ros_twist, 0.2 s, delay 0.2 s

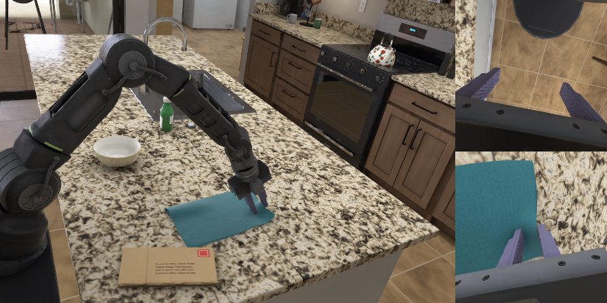R 62 -788 25, 3 -44 -90, 5 -89 44, 28. L 387 -59 215, 0 0 -100, 0 100 0, 110. Camera -646 -221 697, 74 -46 -49, -46 -88 13

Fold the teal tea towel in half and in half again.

right_twist: {linear: {x: 0.001, y: -0.008, z: -0.012}, angular: {x: 0.65, y: 0.04, z: 0.02}}
right_gripper: {position: 0.023}
left_twist: {linear: {x: 0.000, y: 0.000, z: 0.000}, angular: {x: 0.00, y: 0.00, z: 0.00}}
left_gripper: {position: 0.110}
